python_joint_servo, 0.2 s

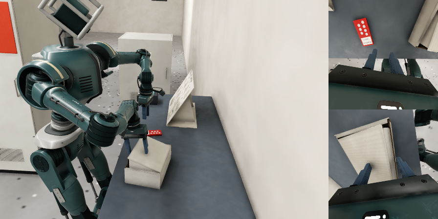R joints 76 22 -101 119 -120 84 9, 342 -34 112, 17 0 -98, -98 -3 -17, 69. L joints 74 68 -91 139 -105 84 -109, 291 233 160, 0 0 -100, -1 -100 0, 34. Torso joints 445. Base. Camera 679 -975 753, -21 89 -40, 97 25 4
right.servo_j([1.326, 0.392, -1.769, 2.076, -2.087, 1.461, 0.149])
right.gripper.move(0.069)
left.servo_j([1.297, 1.194, -1.587, 2.421, -1.839, 1.468, -1.907])
left.gripper.move(0.034)
torso.move(0.445)
base.move(0.000, 0.000, 0.000)

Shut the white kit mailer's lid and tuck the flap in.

right.servo_j([1.297, 0.393, -1.749, 2.010, -1.965, 1.439, 0.067])
right.gripper.move(0.080)
left.servo_j([1.297, 1.194, -1.586, 2.421, -1.838, 1.467, -1.908])
